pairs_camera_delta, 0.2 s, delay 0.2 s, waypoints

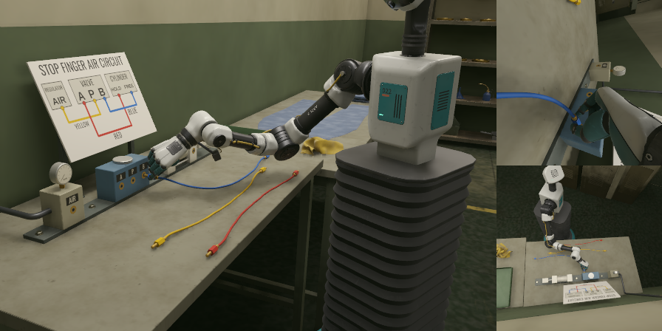R -295 32 1457, -62 59 52, -43 30 -85, 5, tips 15 32 125, 16 59 126, 6 45 62, -10 43 56, -22 42 51. Base. Camera 557, 3 -95 -31

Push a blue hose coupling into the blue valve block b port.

position x=-6 y=-1 z=+4 grip=-5 thumb thumb_x=+0 thumb_y=+9 thumb_z=-2 index index_x=+1 index_y=-9 index_z=-3 middle middle_x=+0 middle_y=+0 middle_z=+0 ring ring_x=+0 ring_y=+0 ring_z=+0 little little_x=+0 little_y=+0 little_z=+0 | base forward=+0 left=+0 turn_left=+0.1
